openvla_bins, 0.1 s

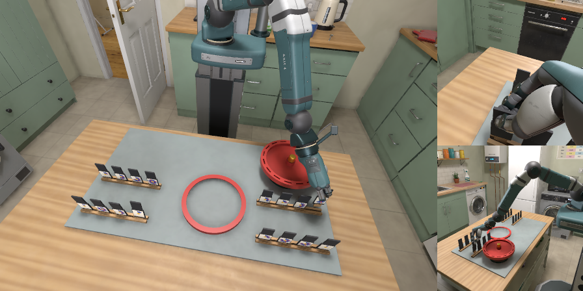R 329 142 653, 50 66 56, -16 71 -69, 0, tips 15 37 124, 21 51 126, 4 54 125. Base. Camera 1479, 5 -69 -72

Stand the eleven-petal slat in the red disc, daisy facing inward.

126 111 124 128 128 128 0 128 128 128 128 128 128 128 128 128 128 128 128
